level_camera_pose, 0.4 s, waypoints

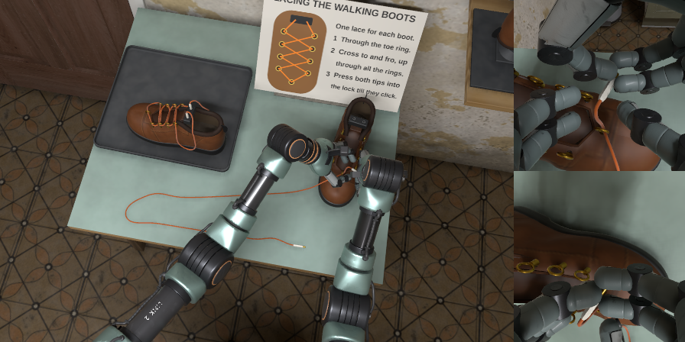R 278 1270 488, 1 93 36, 4 36 -93, 0, tips 0 -7 129, 12 5 130, -12 6 130. L 240 1258 500, 69 72 3, -9 13 -99, 28, tips 0 23 146, 12 -23 147, -12 -22 146. Base. Camera 2144, 1 93 36, 100 -1 0
R569818372501593536504536407000t500500500i500500500m500500500 L560815375569572503491513401028t500500500i500500500m500500500 B500500500

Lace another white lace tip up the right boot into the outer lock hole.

R569818373496593537508537407000t500501499i500499500m500498499 L560815376568573503494510401016t500493500i500507500m500506500
